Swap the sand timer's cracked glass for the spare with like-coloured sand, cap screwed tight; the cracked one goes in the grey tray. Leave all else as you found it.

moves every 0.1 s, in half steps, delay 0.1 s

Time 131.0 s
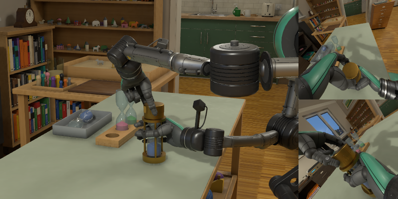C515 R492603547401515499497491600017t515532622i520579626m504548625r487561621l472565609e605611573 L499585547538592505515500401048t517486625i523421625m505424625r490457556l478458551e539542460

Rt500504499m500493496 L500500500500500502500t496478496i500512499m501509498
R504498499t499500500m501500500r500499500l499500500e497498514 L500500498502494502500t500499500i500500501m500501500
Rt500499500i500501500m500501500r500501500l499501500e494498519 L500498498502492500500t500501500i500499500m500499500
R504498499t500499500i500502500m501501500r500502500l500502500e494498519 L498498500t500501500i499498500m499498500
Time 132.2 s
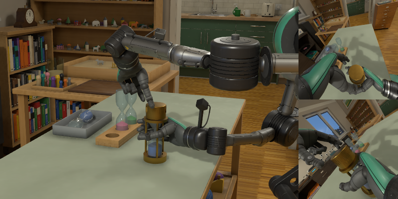C515 R494603547401516498497492600085t515497624i521605624m504589626r487591622l472592608e603610578 L496576547537592508519500402079t515501624i524406626m506408625r490459563l478460557e539539460

R513498499t500494500r500512499l500510496 L500464492500494500500t500498500r500500502
R518496500 L507466489500492500500
R529494500 L513466487500490500500r500500502l501500501
R541494501 L518468484500488500500
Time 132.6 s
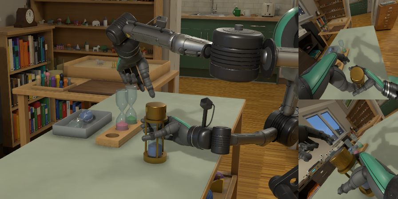C515 R497603547401516498497492600096t515491624i521605624m504602626r487602621l472601604e605610579 L497570545537592509524500403076t515499624i524408626m506408625r490459565l478460558e539535457

R553488502 L520470484500486500500
R563482502e538494521 L518474486500488500500l500501501
R564476500e536494522 L515476487500490500500
R559468501i500498500 L515478489500492500500
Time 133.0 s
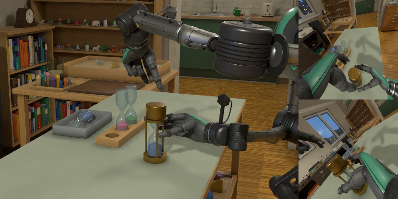C515 R511599547401516498496492600096t515491624i521605624m504602626r487603621l472602603e614609584 L501563541536593513533501406076t515499624i524408626m506408625r490459566l478461560e540530446

R555464502i500497501 L512484490500492500500
R551462501 L510486494500494500500
R543468501 L508488494498496500500
R531478501 L505490495500496500500
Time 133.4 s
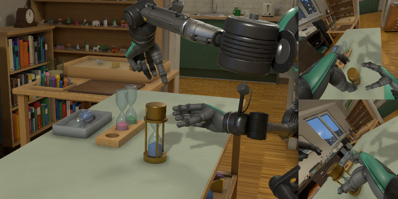C515 R522591547401516498496492600096t515491624i521603625m504602626r487603621l472602603e621608586 L503560540535593514538500407076t515499624i524408626m506408625r490459566l478461560e541528442

R516488502 L503494497
R506494499
hold
hold
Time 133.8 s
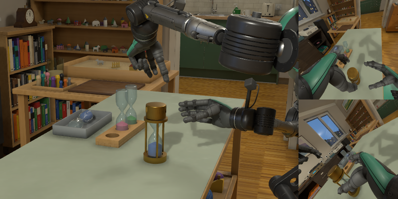C515 R524590548401516498496491600096t515491624i521603625m504602626r487603621l472602603e622608586 L504559539535593515539500408076t515499624i524408626m506408625r490459566l478461560e541528441

hold
hold
hold
L500498498
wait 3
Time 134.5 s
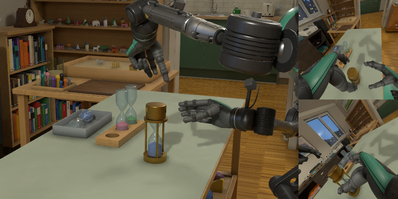C515 R524590547401516498496492600096t515491624i521603625m504602626r487603621l472602603e622608586 L504559539535593515539501408076t515499624i524408626m506408625r490459566l478461560e541528441

hold
hold
hold
hold
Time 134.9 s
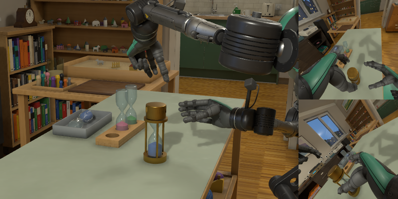C515 R524590547401516498496492600096t515491624i521603625m504602626r487603621l472602603e622608586 L504559539535593515539500408076t515499624i524408626m506408625r490459566l478461560e541528441

hold
